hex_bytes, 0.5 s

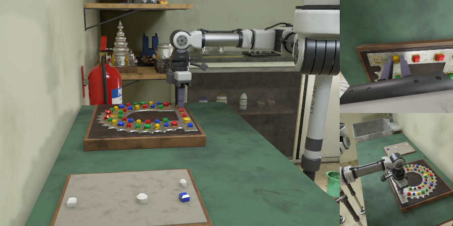R 35 307 1179, 0 100 0, 28 0 -96, 19. Base. Camera 364, 0 28 96, 100 -1 0

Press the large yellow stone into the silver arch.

7F97FD7978037FA801B08800800800
